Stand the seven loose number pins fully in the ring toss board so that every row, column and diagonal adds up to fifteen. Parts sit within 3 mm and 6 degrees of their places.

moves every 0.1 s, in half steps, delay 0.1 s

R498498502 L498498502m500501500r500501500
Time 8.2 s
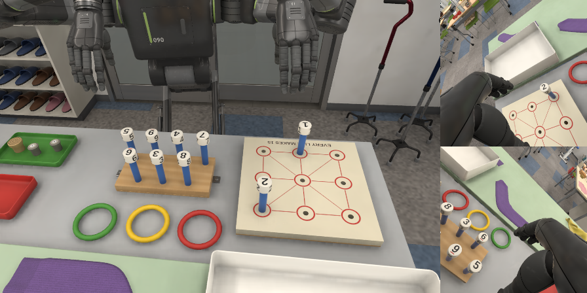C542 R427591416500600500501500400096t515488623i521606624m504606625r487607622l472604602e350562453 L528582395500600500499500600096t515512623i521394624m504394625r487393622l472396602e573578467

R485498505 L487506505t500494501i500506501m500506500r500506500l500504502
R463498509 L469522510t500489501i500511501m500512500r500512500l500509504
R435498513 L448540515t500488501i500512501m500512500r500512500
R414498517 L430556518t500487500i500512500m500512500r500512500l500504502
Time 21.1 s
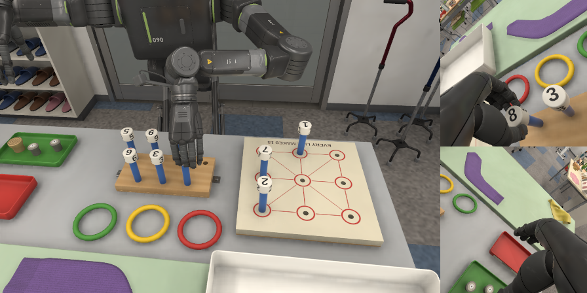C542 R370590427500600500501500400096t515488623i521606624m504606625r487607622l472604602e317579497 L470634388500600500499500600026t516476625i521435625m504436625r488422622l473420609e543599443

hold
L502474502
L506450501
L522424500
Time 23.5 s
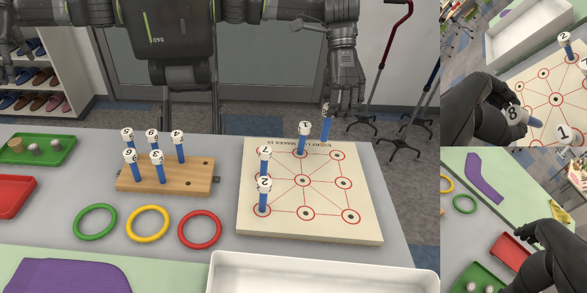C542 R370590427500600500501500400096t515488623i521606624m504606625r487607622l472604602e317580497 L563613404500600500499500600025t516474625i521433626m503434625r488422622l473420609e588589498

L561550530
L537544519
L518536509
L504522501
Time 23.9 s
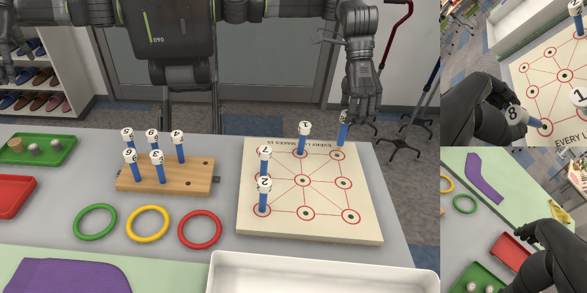C542 R370590427500600500501500400096t515488623i521606624m504606625r487607622l472604602e317580497 L576623410500600500499500600025t516474625i521433626m503434625r488422622l473420609e590587510

L500508500
hold
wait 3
L496496501
hold
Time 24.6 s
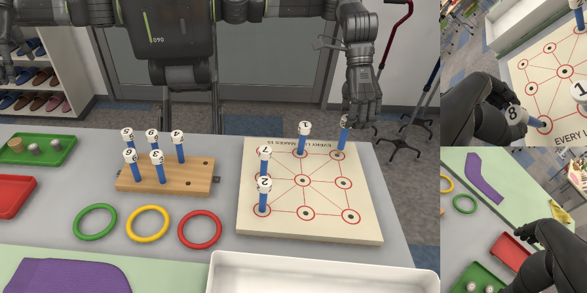C542 R370590427500600500501500400096t515488623i521606624m504606625r487607622l472604602e317579497 L577626410500600500499500600025t516474625i521433626m503434625r488422622l473420609e590587510

hold
L498498500
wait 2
L498500500
L496504501
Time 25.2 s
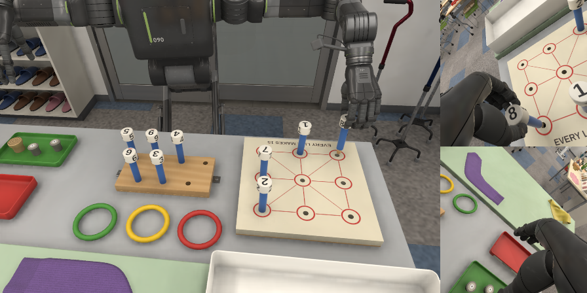C542 R370590427500600500501500400096t515488623i521606624m504606625r487607622l472604602e317579497 L576626410500600500499500600025t516474625i521433626m503434625r488422622l473420609e590587510

L496508501
L496508501
L498510500
L498510500
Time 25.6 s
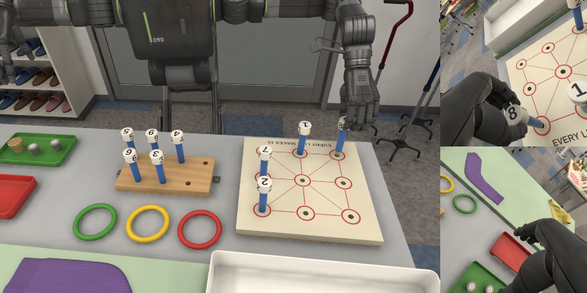C542 R370590427500600500501500400096t515488623i521606624m504606625r487607622l472604602e317579497 L576628410500600500499500600025t516474625i521433626m503434625r488422622l473420609e590587510

L500510502
L500510502500502500500
L500510500500504500500
L500510500500508500500
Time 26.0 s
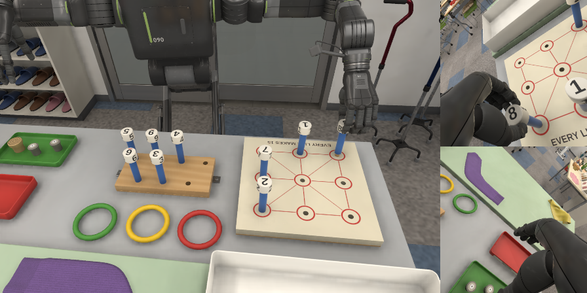C542 R370590427500600500501500400096t515488623i521606624m504606625r487607622l472604602e317579497 L576631410500600500499500600025t516474625i521433626m503434625r488422622l473420609e590587511

L500510500498510500500
L500508500498510500500
L500506500500508500500
hold
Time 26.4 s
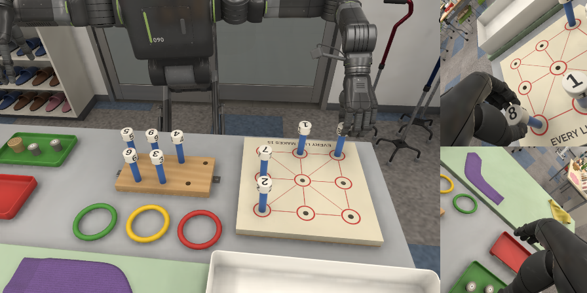C542 R370590427500600500501500400096t515488623i521606624m504606625r487607622l472604602e317580497 L576633410500600500506500600025t516474625i521433626m503434625r488422622l473420609e590588511

hold
hold
Lt497514499i500492500m500493500
Lt497518499m500494499
Lt497520498i499493499m501494498
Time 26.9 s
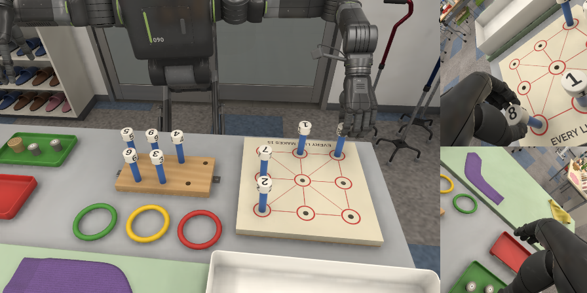C542 R370590427500600500501500400096t515488623i521606624m504606625r487607622l472604602e317580497 L576633409500600500507500600027t516475625i521432626m503434625r488422622l473420609e590588510

Lt498508499i500492500m500492500
Lt500496500i500496500m500493501
Lt500491501
hold
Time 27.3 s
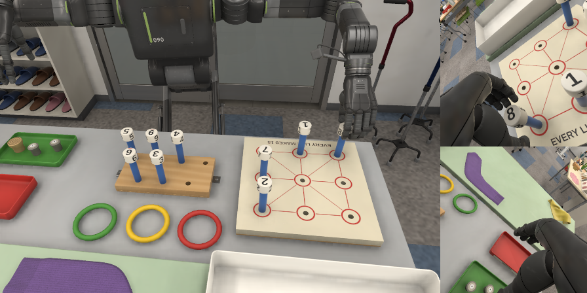C542 R370590427500600500501500400096t515488623i521606624m504606625r487607622l472604602e317580497 L576633409500600500507500600052t513489624i521422626m503423625r488422622l473420609e590588510

hold
Lt500498500
hold
hold
L498474502
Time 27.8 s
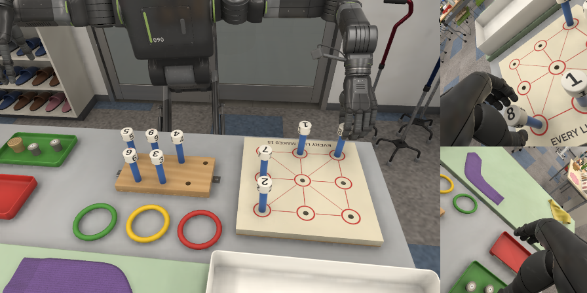C542 R370590427500600500501500400096t515488623i521606624m504606625r487607622l472604602e317579497 L576633409500600500507500600046t513483624i521422626m503422625r488422622l473420609e590588510

L494450501
L467440500
L435448501500498500500
L408468500
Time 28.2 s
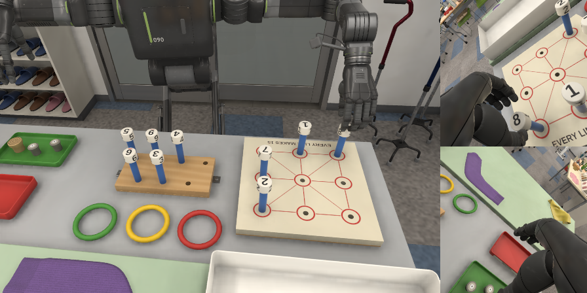C542 R370590427500600500501500400096t515488623i521606624m504606625r487607622l472604602e317579497 L572625409500600500507500600046t513483624i521422626m503422625r488422622l473420609e590587510

L394486499500498498500
L387498498500498500500e493508455
L385498499500498500500e489508445
L388498500500498500500e485510438
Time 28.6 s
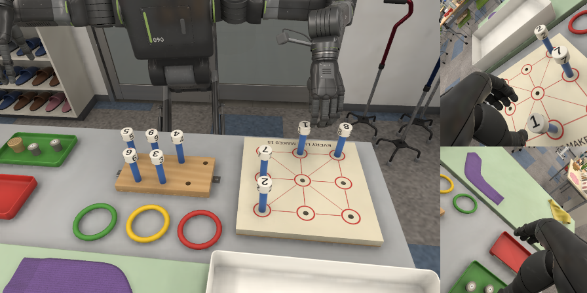C542 R370590427500600500501500400096t515488623i521606624m504606625r487607622l472604602e317579497 L551622409500600500505500600046t513483624i521422626m503422625r488422622l473420609e589589503

L388500500500498500500
L386500501500498500500
L388498500500498500500
R500498502 L388498500500498500500
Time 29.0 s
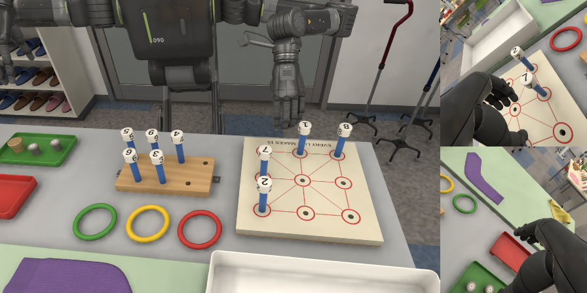C542 R370590427500600500501500400096t515488623i521606624m504606625r487607622l472604602e317580497 L525622409500600500503500600046t513483624i521422626m503422625r488422622l473420609e584593485

L388500500500498502500
L388500500e441506408
L388498500500498500500e432502408
L388498500e425500409
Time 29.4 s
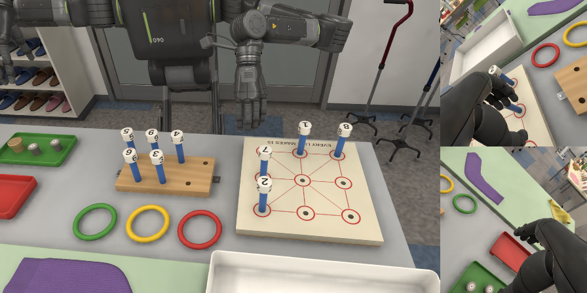C542 R370590427500600500501500400096t515488623i521606624m504606625r487607622l472604602e317580497 L505622409500600500502500600046t513483624i521422626m503422625r488422622l473420609e576595471

L388500500500498500500
L388498500500498500500
L388498502500496500500
L390502502
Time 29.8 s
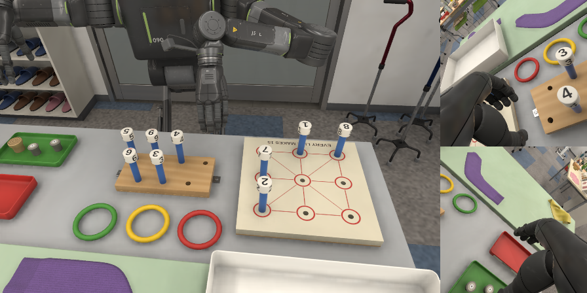C542 R370590427500600500501500400096t515488623i521606624m504606625r487607622l472604602e317580497 L483622408500600500500500600046t513483624i521422626m503422625r488422622l473420609e560595453

L398508502e408498447
L429528502
L464548501
L488552502
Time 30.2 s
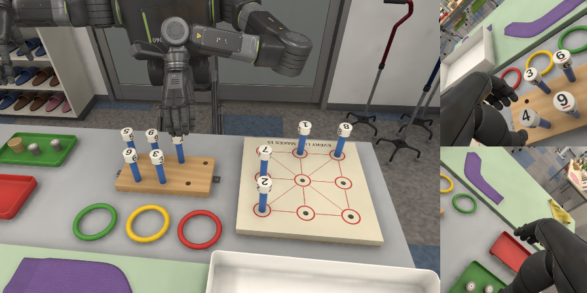C542 R369590427500600500501500400096t515488623i521606624m504606625r487607622l472604602e317579497 L465626408501600500499500600046t513483624i521422626m503422625r488422622l473420609e542595443

L498540502
L500520502
hold
hold
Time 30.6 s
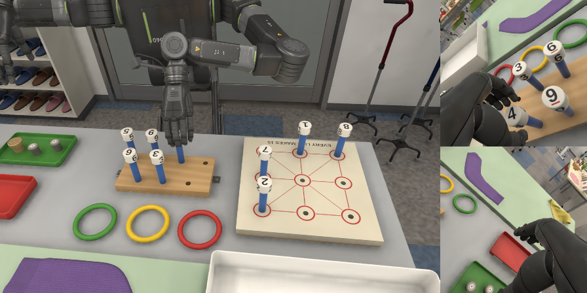C542 R370590427500600500501500400096t515488623i521606624m504606625r487607622l472604602e317579497 L464634408500600500499500600046t513483624i521422626m503422625r488422622l473420609e541600443

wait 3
L504498501
L507498503
hold
hold
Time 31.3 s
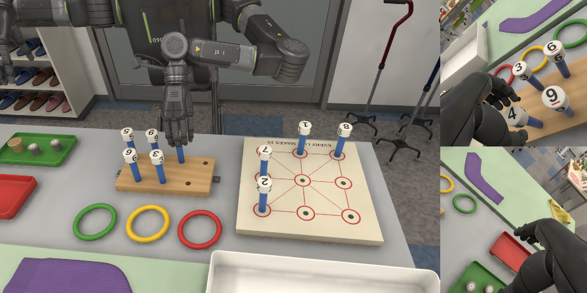C542 R370590427500600500501500400096t515488623i521606624m504606625r487607622l472604602e317580497 L464634408500600500499500600046t513483624i521422626m503422625r488422622l473420609e541600443

hold
Lt501492500i500507500m501508501
Lt502488500i500509500m500507501
Li500509500m500508501
Lm500505500
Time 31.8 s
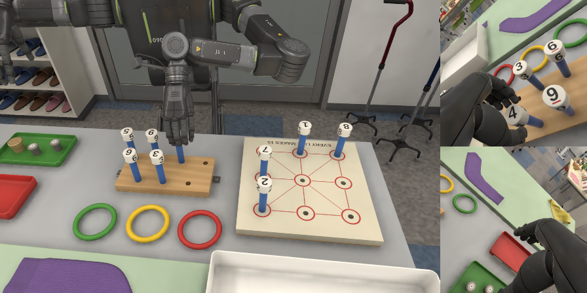C542 R370590427500600500501500400096t515488623i521606624m504606625r487607622l472604602e317580497 L464634408500600500499500600034t514477624i521428626m504428626r488422622l473420609e542600443

Lt500496500i500504500
Lt501494499i500506498m500503499
Lt501492499i500507498m500504499
Lt502489498i500507498m501505498
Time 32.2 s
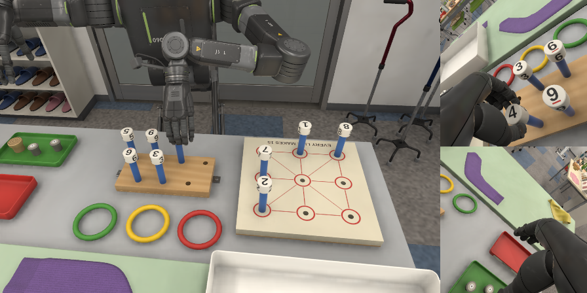C542 R370590427500600500501500400096t515488623i521606624m504606625r487607622l472604602e317579497 L464634408500600500499500600027t515474625i521431626m504431626r488422622l473420609e542600443

Li500508497m501505497
Li500509498m501505497
hold
hold
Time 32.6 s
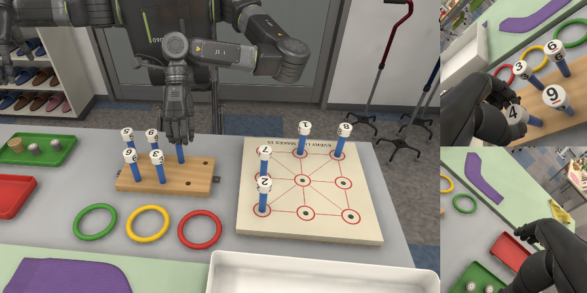C542 R370590427500600500501500400096t515488623i521606624m504606625r487607622l472604602e317580497 L464634408500600500499500600026t515474625i522433625m505433625r488422622l473420609e542600443

L502476502
L504452499
L519428492
L540418484e524454505
